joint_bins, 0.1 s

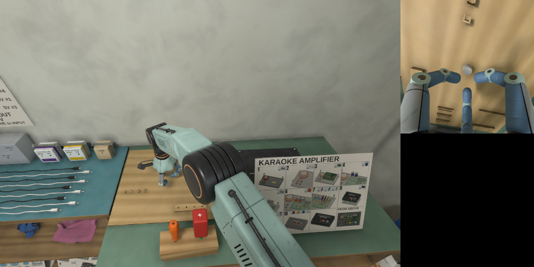R joints -30 64 51 -4 61 43, 570 344 57, -1 -1 -100, 98 -20 0, 28, tips 0 -22 132, 19 11 133, -19 11 133. Torso joints 301. Base. Camera 55 209 762, 75 -1 -66, -2 -100 0

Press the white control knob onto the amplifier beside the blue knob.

128 128 128 128 128 128 50 128 128 128 128 128 128 128 128 128 128 128 128 128
